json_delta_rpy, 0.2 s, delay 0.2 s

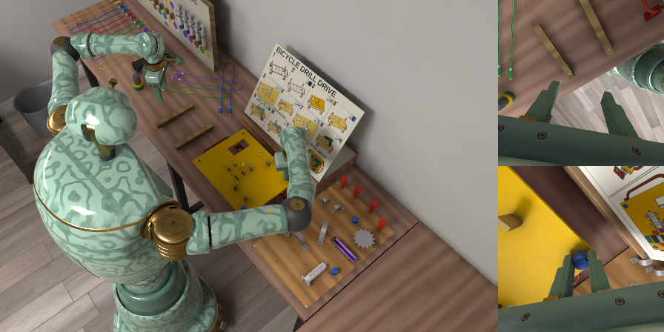R 538 -215 93, 0 -1 -100, 81 -59 1, 20. L 405 302 227, 0 0 -100, -78 -63 0, 60. Base. Camera -129 -698 1349, 39 40 -83, 72 -70 0

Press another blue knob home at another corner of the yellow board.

{"right": {"position": {"x": -1.3, "y": 0.1, "z": -0.9}, "rotation": {"roll": -0.2, "pitch": -0.2, "yaw": -0.2}, "grip": 0.32}}
